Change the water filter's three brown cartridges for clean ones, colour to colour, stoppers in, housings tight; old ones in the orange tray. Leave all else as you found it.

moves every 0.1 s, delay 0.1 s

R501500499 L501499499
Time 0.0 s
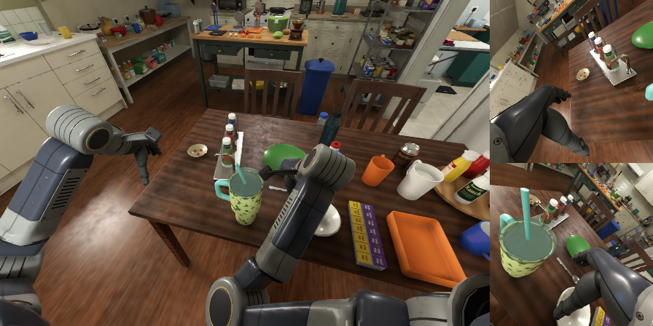C546 R525617337500600500493500600096t515488623i521606624m504606625r487607622l472604602e492613266 L427604347500600500507500400096t515512623i521394624m504394625r487393622l472396602e386600275

R501497499 L501497499
R501492499e500492501 L501491499e500492500
R501485499e501484500 L501484499e500485500
R501479499e500479501 L501478499e500479501
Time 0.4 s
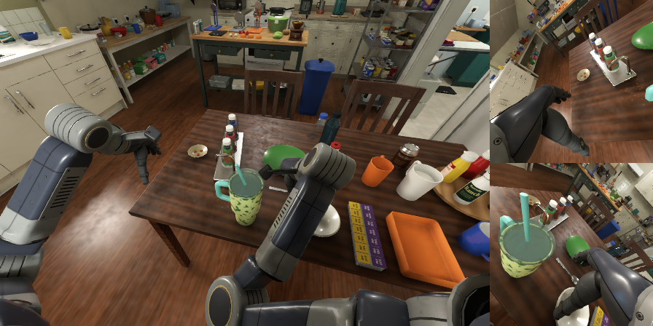C546 R525617337500600500493500600096t515488623i521606624m504606625r487607622l472604602e492612266 L427603347500600500507500400096t515512623i521394624m504394625r487393622l472396602e386599275

R501474499e499477504 L502474498e500477503
R501476499e499478503 L501476499e500478502
R501480499e500480501 L501479499e500480501
R501481499e500481500 L501481499e500481500
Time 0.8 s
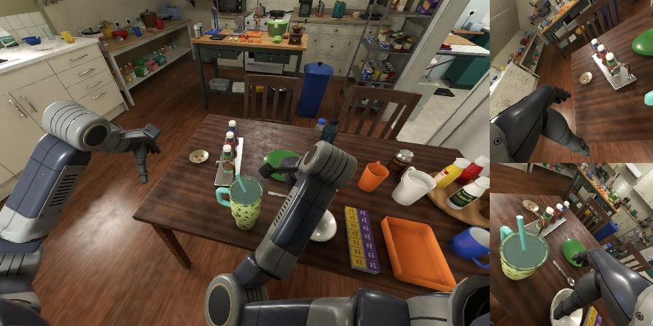C546 R525615337500600500493500600096t515488623i521606624m504606625r487607622l472604602e492612267 L427602347500600500507500400096t515512623i521394624m504394625r487393622l472396602e386598276

R501481499e500481500 L501480499e501481500
R501480499e500480501 L501480499e501481501
R501481499e500481500 L502481499e501481500
R502480499e500480500 L502480499e500480500
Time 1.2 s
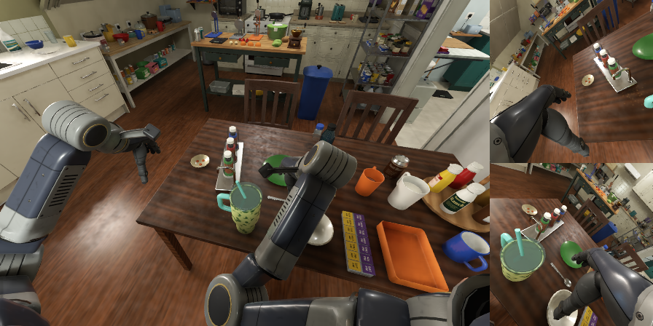C546 R525615337500600500493500600096t515488623i521606624m504606625r487607622l472604602e492612267 L427602347500600500507500400096t515512623i521394624m504394625r487393622l472396602e386599276

R501480499e501480500 L501480499e500480500
R501484499e502483497 L501483499e501483498
R501491499e502489496 L501490499e501489498
hold
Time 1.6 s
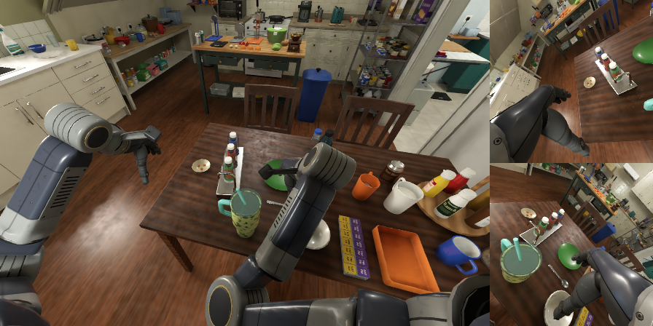C546 R525617337500600500493500600096t515488623i521606624m504606625r487607622l472604602e492613266 L427604347500600500507500400096t515512623i521394624m504394625r487393622l472396602e386600275

hold
L501499499
hold
hold
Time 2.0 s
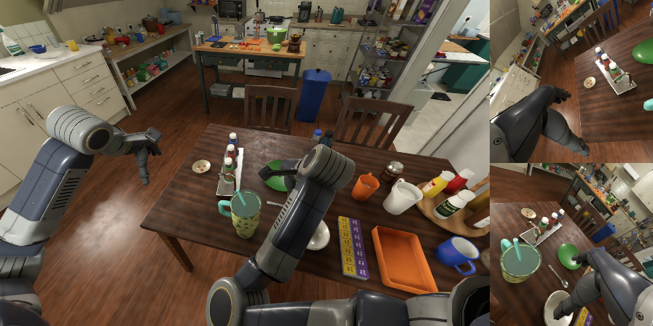C546 R525617337500600500493500600096t515488623i521606624m504606625r487607622l472604602e492613265 L427604347500600500507500400096t515512623i521394624m504394625r487393622l472396602e386600275

hold
R502498500501500501500
R503495502502501501500
R504491504503502501500e503500508
R505488506504502502500e505501512
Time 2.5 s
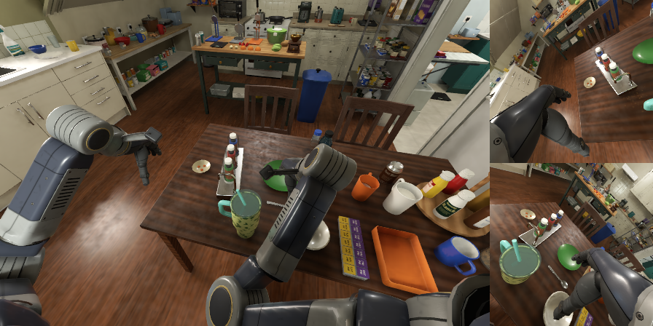C546 R526616338499600502494498600096t515488623i521606624m504606625r487607622l472604602e493613267 L427604347500600500507500400096t515512623i521394624m504394625r487393622l472396602e386600275

R507485508505502503500e506500514
R509481510506503503500e507499516
R510478511507504503500e508499518
R512476511508504503500e510499521
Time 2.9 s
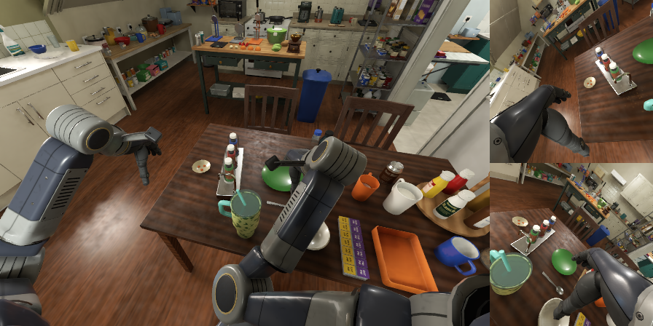C546 R529609343496599510498490599096t515488623i521606624m504606625r487607622l472604602e496612274 L427604347500600500507500400096t515512623i521394624m504394625r487393622l472396602e386600275

R513472512509504503500e513499523
R515470512510504503500e516499524
R517468511511504503500e518499525
R518466509511504502500e521499526
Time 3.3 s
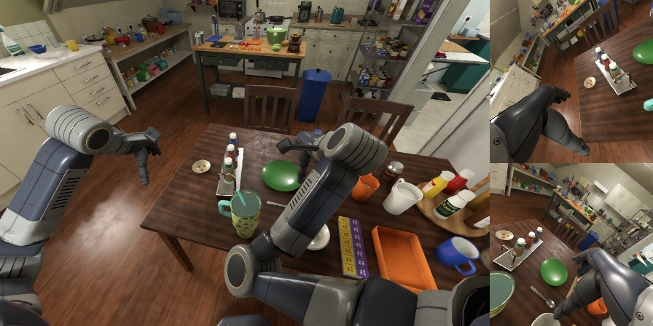C546 R534596349492597524505476597096t515488623i521606624m504606625r487607622l472604602e502612285 L427604347500600500507500400096t515512623i521394624m504394625r487393622l472396602e386600275

R519465507511504501500e525499526
R520465506511504500500e529499526
R521465504511504499500e532499525
R521466501511503498500e535498523
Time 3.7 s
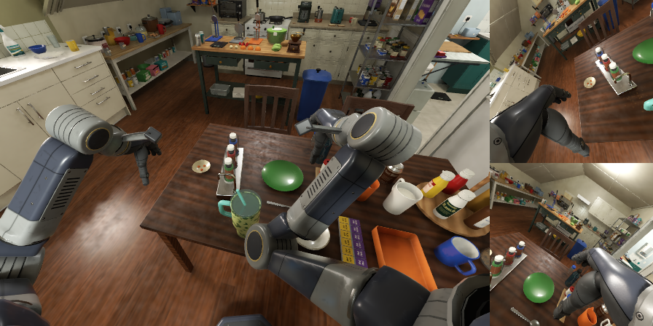C546 R542580353494591540511460591096t515488623i521606624m504606625r487607622l472604602e515611297 L427604347500600500507500400096t515512623i521394624m504394625r487393622l472396602e386600275

R520468499510503497500e538498521
R519471498508503496500e542498519
R518474496507503495500e545498516
R515478497506501494500e547498512
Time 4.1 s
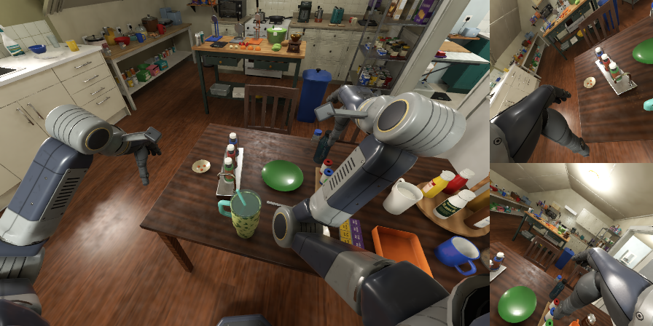C546 R551566354501585553513447584096t515488623i521606624m504606625r487607622l472604602e533609305 L427604347500600500507500400096t515512623i521394624m504394625r487393622l472396602e386600275

R507484503504498495500e548500507
R493492512502492499500e548502500
R479501519500486504500e543504495
R471508520497483508500e539505492
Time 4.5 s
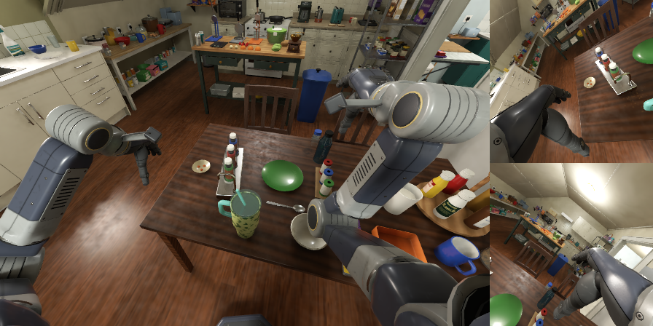C546 R550561358501582557504443582096t515488623i521606624m504606625r487607622l472604602e554610307 L427604347500600500507500400096t515512623i521394624m504394625r487393622l472396602e386600275

R468510517496483509500e539502490
R473509510496485505500e541497490
R481507503497488499500e542491491
R488508499498491494500e542487491
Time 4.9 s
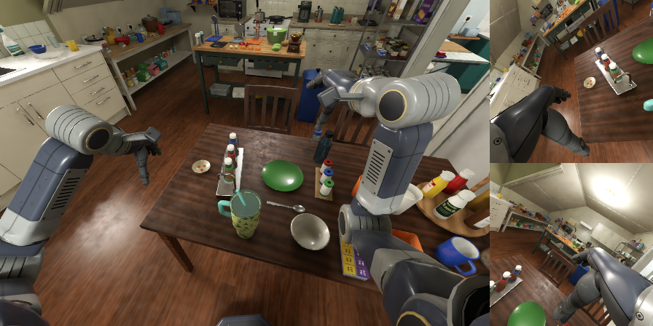C546 R537565364483585549489449585096t515488623i521606624m504606625r487607622l472604602e572608303 L427604347500600500507500400096t515512623i521394624m504394625r487393622l472396602e386600275

R494512497497493492500e541485489
R498518496495494492500e538484487
R502523496493496492500e536483485
R505528495492497493500e533484482
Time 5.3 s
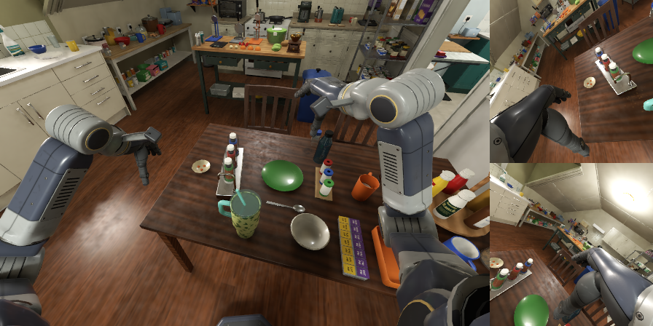C546 R535572363489590542474457586096t515488623i521606624m504606625r487607622l472604602e589600297 L427604347500600500507500400096t515512623i521394624m504394625r487393622l472396602e386600275

R508530493491498494500e530486481
R511532492489499496500e527486481
R514532491489500497500e525486480
R515531490489501497500e523485480
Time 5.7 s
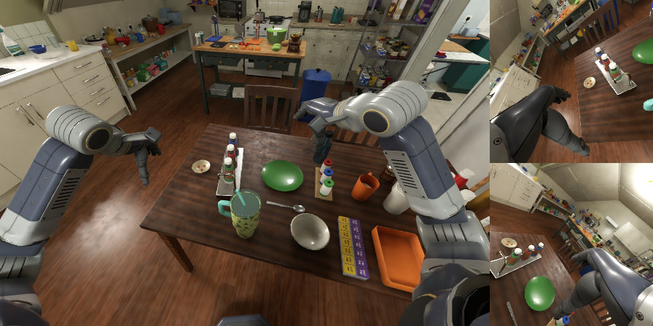C546 R540587360496596527469473591096t515488623i521606624m504606625r487607622l472604602e602594288 L427604347500600500507500400096t515512623i521394624m504394625r487393622l472396602e386600275

R515530489489502498500e518487482
R515527489490502499500e515489483
R514524489491502499500e513490485
R513521489492503499500e510491487
